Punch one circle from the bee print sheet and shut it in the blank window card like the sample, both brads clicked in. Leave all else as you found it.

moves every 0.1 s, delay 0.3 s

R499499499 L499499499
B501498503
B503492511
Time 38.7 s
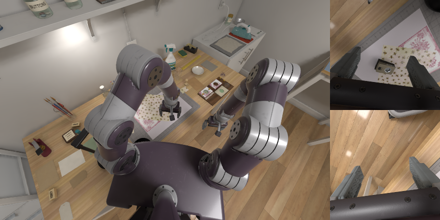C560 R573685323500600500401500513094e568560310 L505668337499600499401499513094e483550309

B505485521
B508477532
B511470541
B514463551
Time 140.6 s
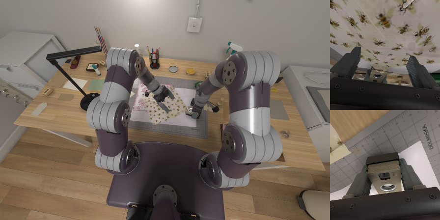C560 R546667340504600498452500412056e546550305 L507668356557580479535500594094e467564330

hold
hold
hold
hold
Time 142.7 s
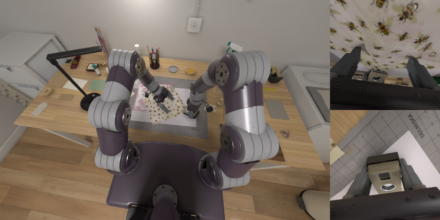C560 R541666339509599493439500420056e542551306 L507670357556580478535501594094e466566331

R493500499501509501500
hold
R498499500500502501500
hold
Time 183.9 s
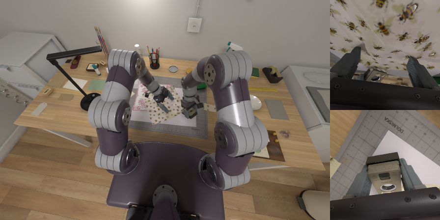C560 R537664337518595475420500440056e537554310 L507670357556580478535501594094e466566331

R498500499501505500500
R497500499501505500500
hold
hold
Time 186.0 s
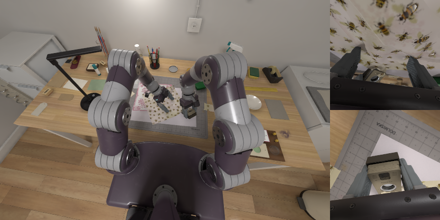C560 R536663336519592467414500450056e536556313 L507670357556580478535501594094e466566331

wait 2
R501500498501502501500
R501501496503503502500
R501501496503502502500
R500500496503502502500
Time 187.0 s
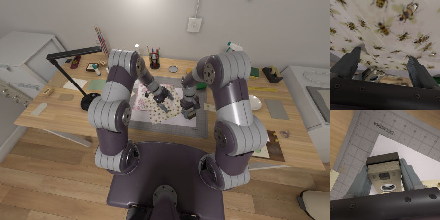C560 R536664335516594470412500453056e537555311 L507670357556580478535501594094e466566331

R498501496505504502500
R499501496504504502500
R499502496504504502500
R498501497504503502500 L501502499
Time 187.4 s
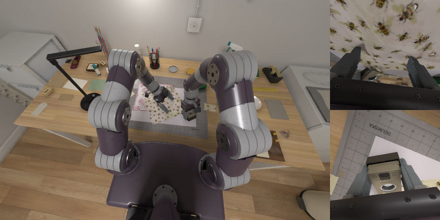C560 R535664333511596476409500458056e538552308 L507670357556580478535501594094e466566331

R499500498503502501500 L500497499
L497491499
L486489500501502501500
L475491501501503502500
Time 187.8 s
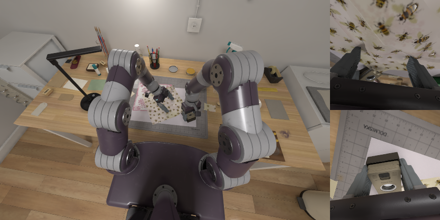C560 R535665332507598482407500463056e539551306 L507670357556580478535501594094e466566331

L467495502501503502500
L463498502501504502500
L461500502502505502500
L464502501501504503500
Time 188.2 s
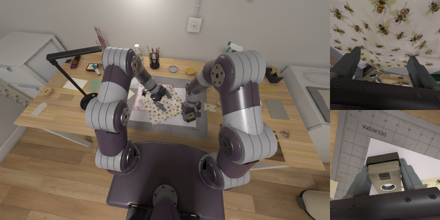C560 R535665332507598482407500464056e539550305 L501666357555581478537500593094e463563329

L477507501501503502500
L491511501
L497511499
L499507499500500501500
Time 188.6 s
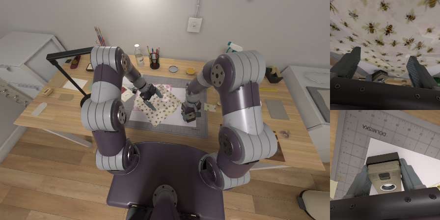C560 R535665332507598482407500464056e539550305 L485666358551582476542500591094e455563330

L500504499
hold
hold
hold
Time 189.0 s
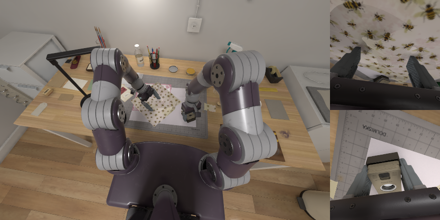C560 R535665332507598482407500464056e539551305 L482670358551583476543500590094e453566332

hold
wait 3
R501491500 L500496499501500500500
R504485500501497501500 L499488499
R511489500503490503500 L499477499
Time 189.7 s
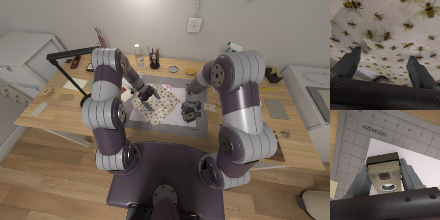C560 R535666332507598482407500464056e539551305 L482670359550583475543501590094e454566332

R517497501505483504500 L500470499500499500460
R520501502506479505500 L501476502500489502460
R522503503506478505500 L501486507501478503461
R522503503507479504500 L500492510502472504500
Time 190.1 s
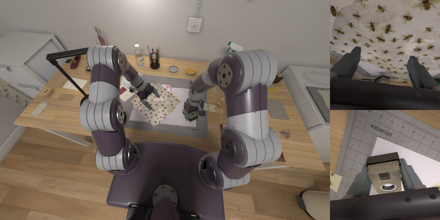C560 R538662332505599486411498454056e541548302 L482663358550583476543500590094e454562329

R521503502507479504500 L499494511501470504500
R521502502506479505500 L500496512500470504500
R520502502506480505500 L500497514500470505500
R513501501504488503500 L500497515499470505500
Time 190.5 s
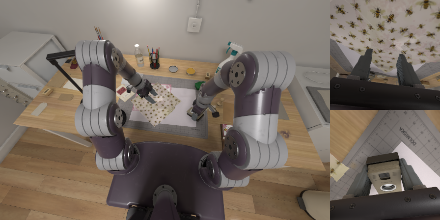C560 R547663334500600497431498427056e547546300 L482658362551586495510500599050e453554322

R504500500502496500500 L500497516499470504500
L499498517499470504500
L499499518498471504500
R500499499 L500499519497470504500
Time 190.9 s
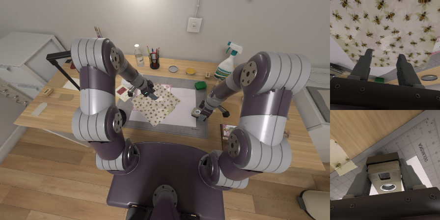C560 R554664335494600503449500414056e553547299 L482657369542590515464501593050e455550317

L501500520497470503500
L501501521497471503500
L501502522496471503500
L502502524496470502500
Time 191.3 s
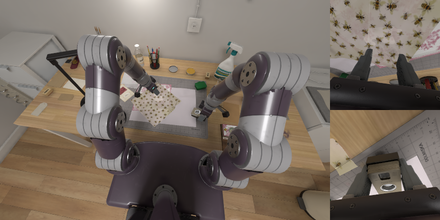C560 R554664335495600503450500414056e553547299 L482656377526593528427500568050e460548317

L502502525496469501500
L502503526496469501500
L502504526496470501500
L502507521497477500500
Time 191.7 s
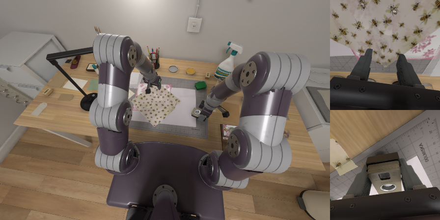C560 R554664335495600503450500414056e553547298 L483658388509595529404500530050e466551323

L501511512498486500500
L500509505499493500500
hold
hold
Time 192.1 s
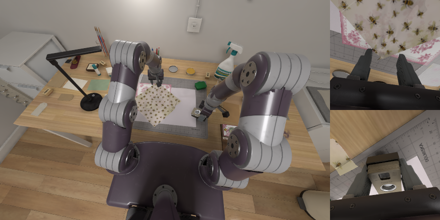C560 R554664335495600503450500414056e553546298 L483660397498597525400500494050e471559330

hold
hold
hold
L500509500
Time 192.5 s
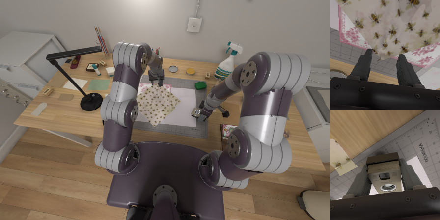C560 R554664335495600503450500414056e553546298 L484662399496597524401499488050e472562332

L501517500500501499500
L502518499
L501513499501501500500
L500507499
hold
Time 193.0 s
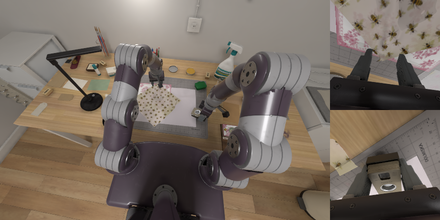C560 R554664335495600503450500414056e553547298 L484666399497597524401500489050e472564334

hold
L500499499500500500490
L500499499500500500490
L500499499500500500490
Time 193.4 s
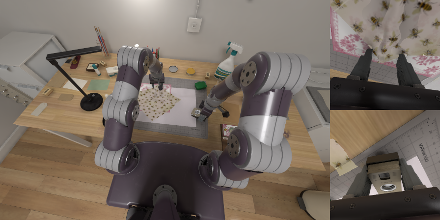C560 R554664335495600503450500414056e553546298 L484670399497597525401500489050e472567335

L499499499500500500490
hold
hold
hold
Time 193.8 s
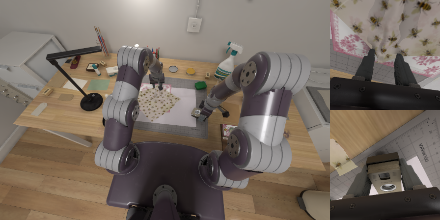C560 R554664335495600503450500414056e553547298 L484670399497597525401500489040e472567335

hold
hold
hold
hold
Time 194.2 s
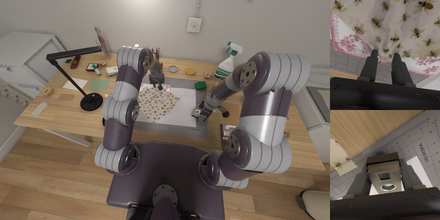C560 R554664335495600503450500414056e553547298 L484670399497597525401500489030e472566335

hold
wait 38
L500499499500500500490
L500499499500500500490
L500499499500500500490
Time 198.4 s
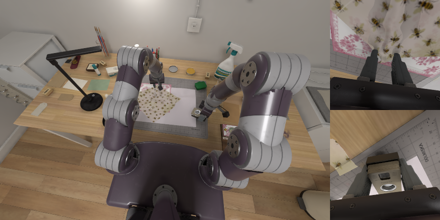C560 R554664335495600503450500414056e553547298 L484670399497597525401500489030e472566335

hold
hold
hold
hold
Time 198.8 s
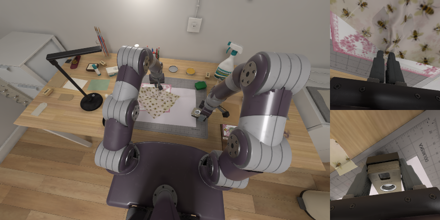C560 R554664335495600503450500414056e553547298 L484670399497597524401500489010e472567335

hold
L500499500500500500504
hold
L500499499500500500497
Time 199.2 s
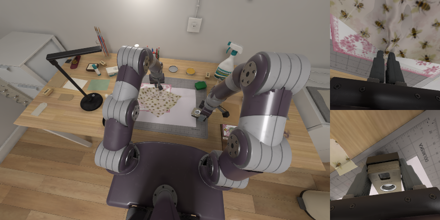C560 R554664335495600503450500414056e553547298 L484670399497597524401500489010e472567335

hold
hold
hold
hold
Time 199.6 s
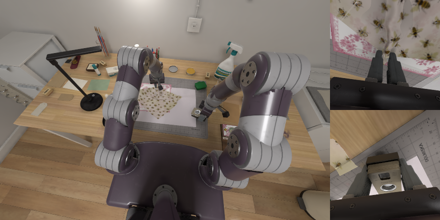C560 R554664335495600503450500414056e553547298 L484670399497597524401500489014e472567335

hold
hold
hold
hold
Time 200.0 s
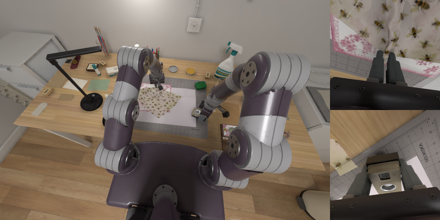C560 R554664335495600503450500414056e553547298 L484670399497597524401500489011e473567335

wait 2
L493498500501493500500
L487498501500486499500
L486498499500483499500
L486498498500483500500
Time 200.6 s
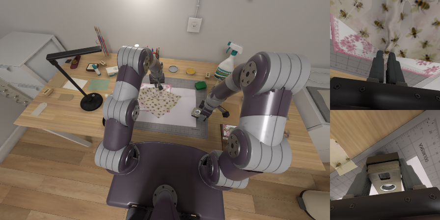C560 R554664335495600503450500414056e553547298 L484670399497597524401500489011e473567335

L486498496500483500500
L486499495500483500500
L487500494500484500500
L487500493500483500500
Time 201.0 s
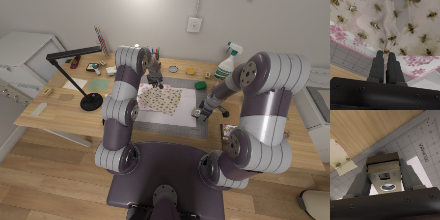C560 R554664335495600503450500414056e553547298 L479670399493597524405501470011e471566335

L487499491500483500500
L488498490500484500500
L489499489500484500500
L490500488500483500500
